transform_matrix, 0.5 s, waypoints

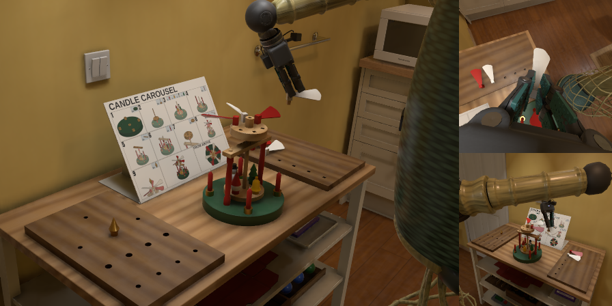R 546 -502 321, -40 -31 -86, -58 81 -2, 13. Base. Camera 143 893 752, 36 -84 -41, -91 -41 6
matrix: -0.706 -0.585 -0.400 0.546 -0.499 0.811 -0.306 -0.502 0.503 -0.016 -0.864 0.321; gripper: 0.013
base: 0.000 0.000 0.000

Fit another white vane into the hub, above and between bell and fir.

matrix: -0.809 -0.352 -0.471 0.555 -0.298 0.936 -0.188 -0.376 0.507 -0.012 -0.862 0.326; gripper: 0.000
